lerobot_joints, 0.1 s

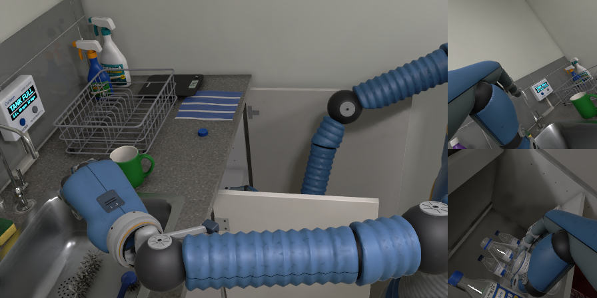R joints 77 -13 21 61 23 85 63, 872 -43 599, 94 35 0, 35 -94 0, 56, tips 26 32 198, 37 114 199, 7 114 199, -22 115 193. L joints 111 49 65 39 6 -53 -81, 941 527 1114, 57 -47 -67, -52 42 -74, 91, tips 27 6 198, 26 -152 202, 10 -70 120, -18 -64 107. Torso joints 70. Camera 489 1186 1719, 21 -80 -56, -98 -19 -10
{"right_j1.pos": 77.5, "right_j2.pos": -12.9, "right_j3.pos": 20.6, "right_j4.pos": 61.2, "right_j5.pos": 22.6, "right_j6.pos": 85.1, "right_j7.pos": 63.4, "right_grip.pos": 36, "right_thumb_x.pos": 26.3, "right_thumb_y.pos": 32.2, "right_thumb_z.pos": 197.5, "right_index_x.pos": 37.1, "right_index_y.pos": 113.6, "right_index_z.pos": 199.4, "right_middle_x.pos": 6.7, "right_middle_y.pos": 114.3, "right_middle_z.pos": 199.4, "right_ring_x.pos": -21.9, "right_ring_y.pos": 115.1, "right_ring_z.pos": 193.4, "left_j1.pos": 110.8, "left_j2.pos": 49.3, "left_j3.pos": 64.7, "left_j4.pos": 38.7, "left_j5.pos": 5.9, "left_j6.pos": -52.8, "left_j7.pos": -80.7, "left_grip.pos": 59, "left_thumb_x.pos": 26.7, "left_thumb_y.pos": 5.9, "left_thumb_z.pos": 198.4, "left_index_x.pos": 26.4, "left_index_y.pos": -151.8, "left_index_z.pos": 201.8, "left_middle_x.pos": 10.4, "left_middle_y.pos": -70.2, "left_middle_z.pos": 119.6, "left_ring_x.pos": -18.5, "left_ring_y.pos": -64.3, "left_ring_z.pos": 106.9, "t1.pos": 70.4}

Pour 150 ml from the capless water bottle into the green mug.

{"right_j1.pos": 81.7, "right_j2.pos": -12.3, "right_j3.pos": 21.6, "right_j4.pos": 70.7, "right_j5.pos": 22.9, "right_j6.pos": 90.1, "right_j7.pos": 65.0, "right_grip.pos": 27, "right_thumb_x.pos": 27.1, "right_thumb_y.pos": 47.7, "right_thumb_z.pos": 194.9, "right_index_x.pos": 37.0, "right_index_y.pos": 104.4, "right_index_z.pos": 197.6, "right_middle_x.pos": 7.0, "right_middle_y.pos": 109.1, "right_middle_z.pos": 198.2, "right_ring_x.pos": -21.7, "right_ring_y.pos": 113.3, "right_ring_z.pos": 193.0, "left_j1.pos": 110.8, "left_j2.pos": 49.4, "left_j3.pos": 64.7, "left_j4.pos": 38.8, "left_j5.pos": 5.9, "left_j6.pos": -52.8, "left_j7.pos": -80.7, "left_grip.pos": 53, "left_thumb_x.pos": 26.7, "left_thumb_y.pos": -4.1, "left_thumb_z.pos": 198.4, "left_index_x.pos": 26.4, "left_index_y.pos": -148.8, "left_index_z.pos": 199.8, "left_middle_x.pos": 10.3, "left_middle_y.pos": -70.2, "left_middle_z.pos": 119.5, "left_ring_x.pos": -18.2, "left_ring_y.pos": -64.2, "left_ring_z.pos": 107.1, "t1.pos": 70.6}
